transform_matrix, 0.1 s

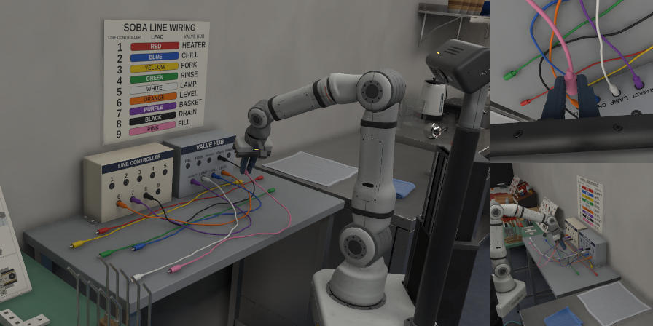R 383 -320 131, 14 -39 -91, 94 35 0, 13. Base. Camera 436 1271 681, -3 -95 -32, -100 0 9
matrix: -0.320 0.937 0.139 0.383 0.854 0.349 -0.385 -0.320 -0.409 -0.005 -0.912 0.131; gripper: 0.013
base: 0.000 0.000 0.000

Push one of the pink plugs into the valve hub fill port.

matrix: -0.454 0.867 0.205 0.437 0.790 0.498 -0.357 -0.305 -0.412 0.000 -0.911 0.128; gripper: 0.000
